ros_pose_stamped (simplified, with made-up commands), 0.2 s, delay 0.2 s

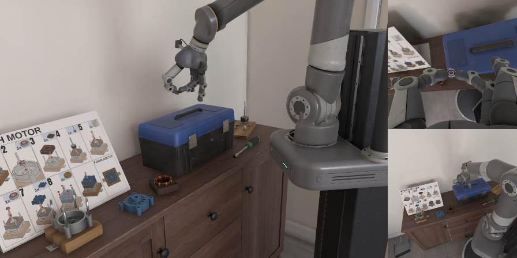R 448 -254 316, 41 -29 -87, -80 -57 -19, 14, tips 0 -21 158, 30 94 177, 0 16 160, -30 94 177. Base. Camera 473 915 555, -7 -95 -31, -100 8 -3
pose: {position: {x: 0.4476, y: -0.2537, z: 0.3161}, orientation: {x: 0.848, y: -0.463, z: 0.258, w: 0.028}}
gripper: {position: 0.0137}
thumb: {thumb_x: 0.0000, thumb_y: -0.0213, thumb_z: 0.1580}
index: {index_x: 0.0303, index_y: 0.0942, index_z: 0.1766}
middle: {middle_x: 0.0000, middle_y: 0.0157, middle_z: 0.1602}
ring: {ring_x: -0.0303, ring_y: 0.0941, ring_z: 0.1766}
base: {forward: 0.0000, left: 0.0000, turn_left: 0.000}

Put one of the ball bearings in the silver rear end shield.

pose: {position: {x: 0.5213, y: -0.1710, z: 0.3148}, orientation: {x: 0.860, y: -0.439, z: 0.259, w: -0.026}}
gripper: {position: 0.0000}
thumb: {thumb_x: 0.0000, thumb_y: -0.0155, thumb_z: 0.1549}
index: {index_x: 0.0303, index_y: 0.0940, index_z: 0.1767}
middle: {middle_x: 0.0000, middle_y: 0.0077, middle_z: 0.1561}
ring: {ring_x: -0.0303, ring_y: 0.0940, ring_z: 0.1767}
base: {forward: 0.0002, left: 0.0000, turn_left: 0.001}
